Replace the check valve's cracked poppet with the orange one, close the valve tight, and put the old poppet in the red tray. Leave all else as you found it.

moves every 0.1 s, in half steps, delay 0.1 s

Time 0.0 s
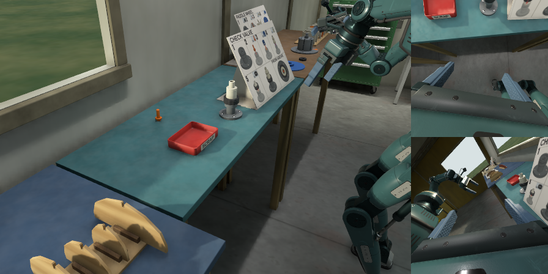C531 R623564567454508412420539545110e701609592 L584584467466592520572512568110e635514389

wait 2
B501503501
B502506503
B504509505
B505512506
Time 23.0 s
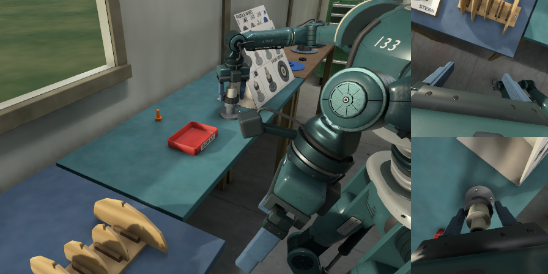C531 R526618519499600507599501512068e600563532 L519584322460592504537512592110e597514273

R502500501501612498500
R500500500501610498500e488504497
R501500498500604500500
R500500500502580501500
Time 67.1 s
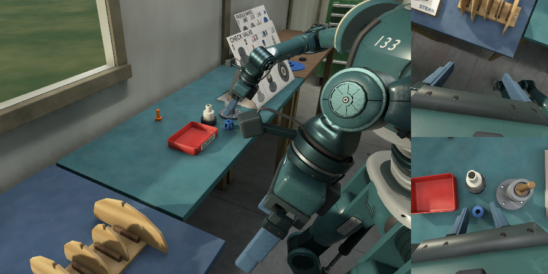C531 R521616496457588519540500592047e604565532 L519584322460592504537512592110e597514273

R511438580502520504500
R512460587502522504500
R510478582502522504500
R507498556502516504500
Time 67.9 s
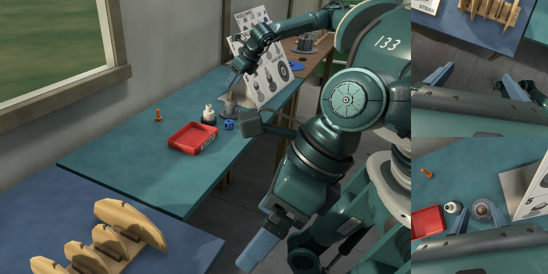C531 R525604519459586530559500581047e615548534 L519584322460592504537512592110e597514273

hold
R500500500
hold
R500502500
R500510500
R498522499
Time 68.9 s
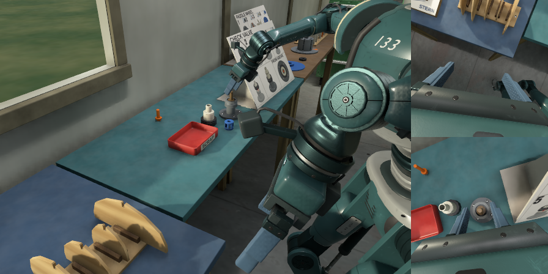C531 R524612519459586530559500581047e614551534 L519584322460592504537512592110e597514273

R500512500
hold
hold
R500500500500500500460
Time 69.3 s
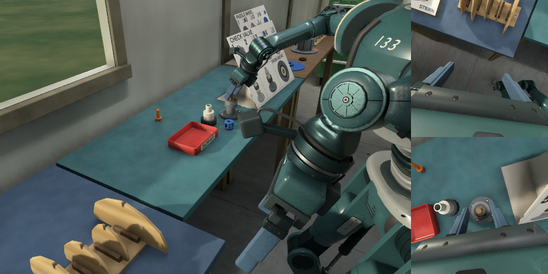C531 R524614519459586530559500581047e613552534 L519584322460592504537512592110e597514273

R500500500500500500460
R500500500500500500460
R500500500500500500463
hold
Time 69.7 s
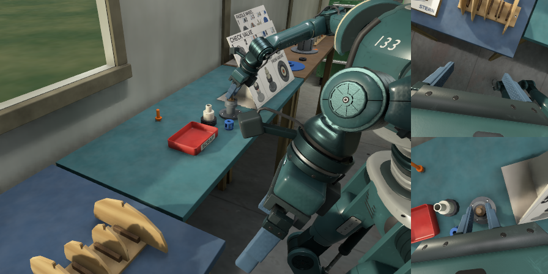C531 R524614519459586530559500581023e613552534 L519584322460592504537512592110e597514273

hold
hold
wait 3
R500486500
R500470500
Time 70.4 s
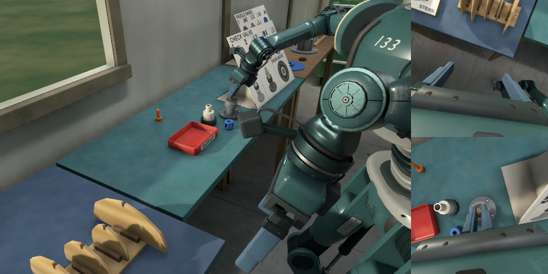C531 R524614519459586530559500581010e613552534 L519584322460592504537512592110e597514273

R497450501
R492440497
R471448489500496500500
R447472479500490500500
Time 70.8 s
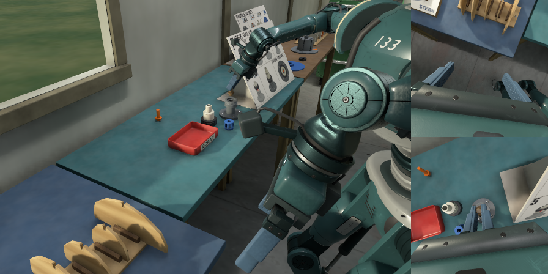C531 R524605519459586530559500581010e614550534 L519583322460592504537512592110e597514273

R422500470500486500500e426572490
R409522465500484500500
R404536461501482503500
R407544464501482503500
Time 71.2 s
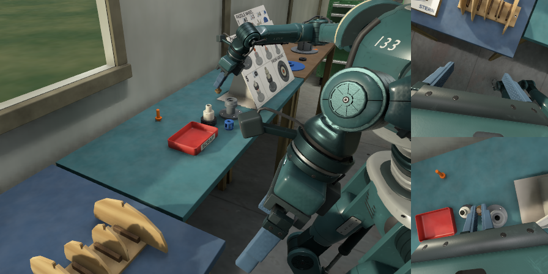C531 R507604512457587525550500587010e596567531 L519584322460592504537512592110e597514273

R409548465502482501500
R411554466500484500500
R415558466499484502500
R423558469499486502500
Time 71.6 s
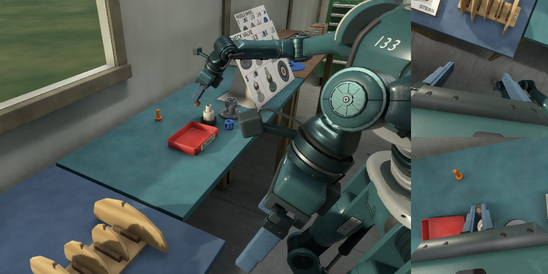C531 R488615505454587519539500592010e581577522 L519583322460592504537512592110e597514273

R441552477501488503500
R460546485502492501500
R480536495
R492528497499498502500
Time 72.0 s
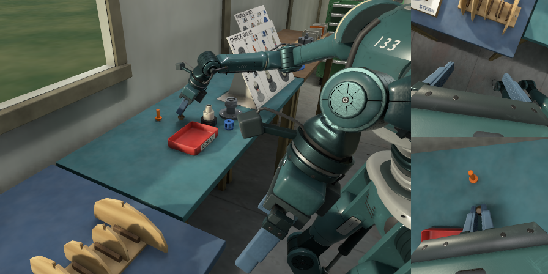C531 R477624501452586516532500595010e575581517 L519584322460592504537512592110e597514273

R500516500
hold
hold
hold
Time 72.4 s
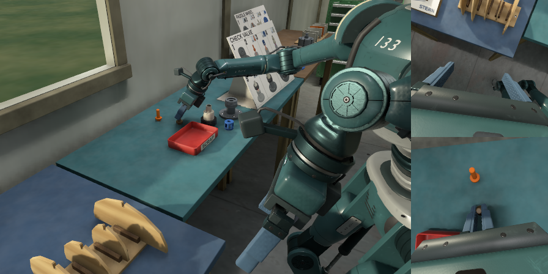C531 R476627501451586516531500595010e574582516 L519584322460592504537512592110e597514273

R502504501501500498516
hold
hold
R500500500
hold
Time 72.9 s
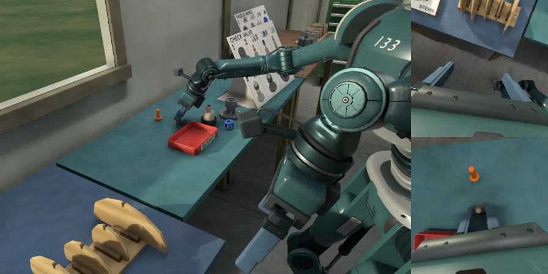C531 R476628501452586516531500595026e574582516 L519584322460592504537512592110e597514273

hold
R494494501
R488484504
R469470512499500502521
R443458519
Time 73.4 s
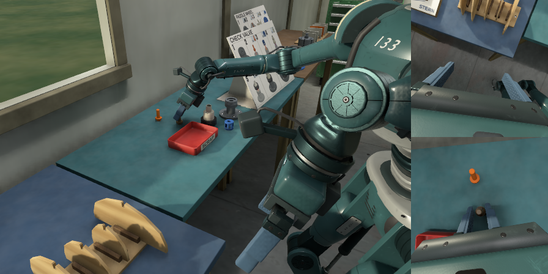C531 R475626501452586516531500595026e573582516 L519583322460592504537512592110e597514273

R428452526501500503500
R422454527
R434470523502502504500
R458492514
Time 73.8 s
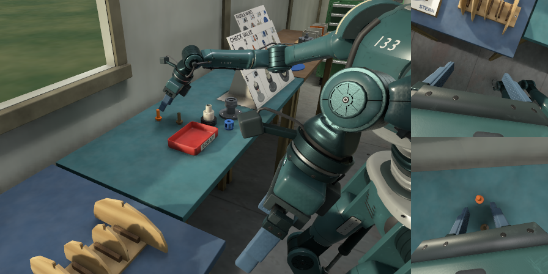C531 R462617506451586516531500595047e563578511 L519584322460592504537512592110e597514273

R481508507
R493508503
R497504501
hold
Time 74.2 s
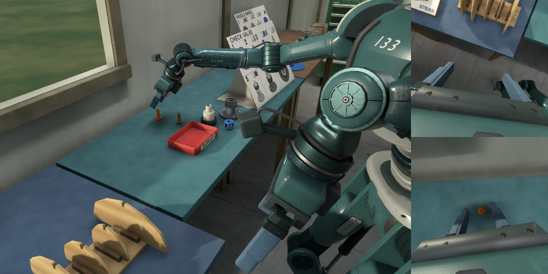C531 R456617508450585517532500595047e558576507 L519584322460592504537512592110e597514273

hold
hold
R502512501
R502522501
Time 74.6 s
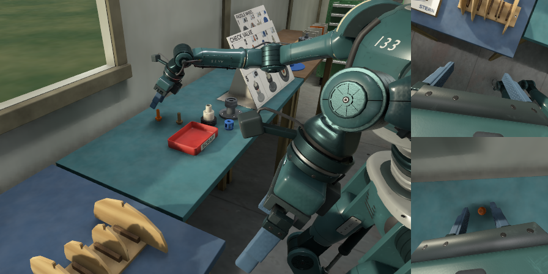C531 R456618508450585517532500595047e559577507 L519584322460592504537512592110e597514273

R500536500
R498542499500498500500
R501538498
R500524500
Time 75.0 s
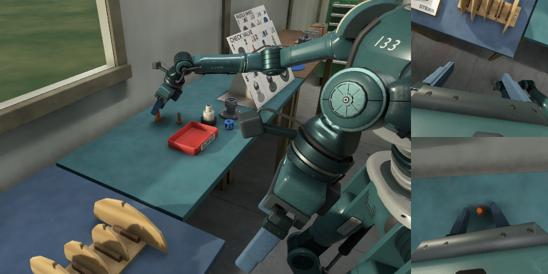C531 R456625508450585517531500595047e559579506 L519584322460592504537512592110e597514273

R500512500
hold
hold
R500500500500500500460
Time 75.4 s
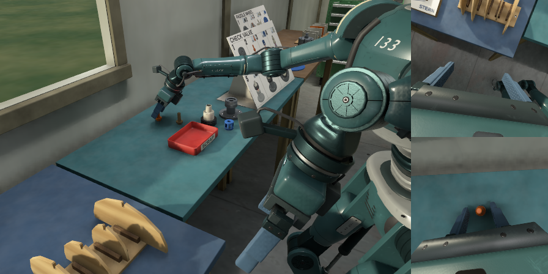C531 R456627508450585517531500595047e559580505 L519584322460592504537512592110e597514273

R500500500500500500460
R500500500500500500460
R500500500500500500467
hold
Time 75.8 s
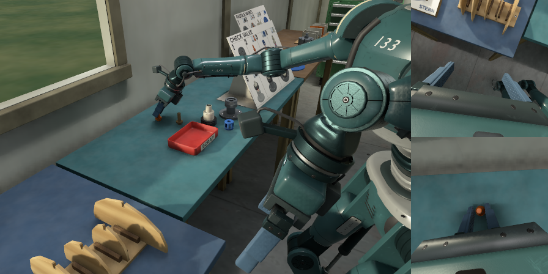C531 R456627508450585517531500595015e559580505 L519584322460592504537512592110e597514273

hold
hold
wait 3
R500486500
R506472501500502500500
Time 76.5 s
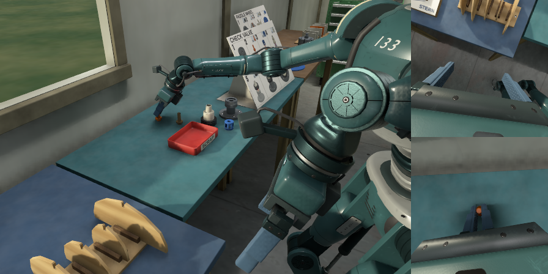C531 R456627508450585517531500595010e559580505 L519584322460592504537512592110e597514273

R530466505500504500500
R560468509500508500500
R588470517500512500500
R603468519498514499500
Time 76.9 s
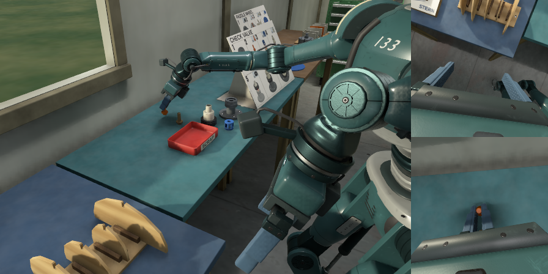C531 R464620509450584519535500594010e564579511 L519584322460592504537512592110e597514273

R612470520498514499500
R615470520498514499500
R615472520499514497500
R615472520499516497500
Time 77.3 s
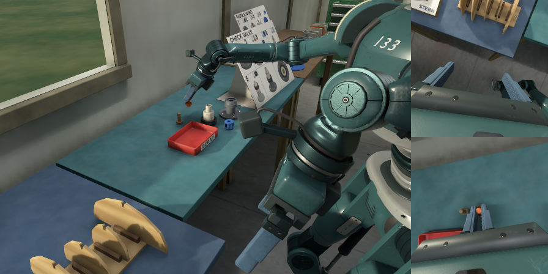C531 R490613513452585524545500589010e587574526 L519584322460592504537512592110e597514273

R615474520500516500500
R615476520500516500500
R610480519498514499500
R600484517499512497500
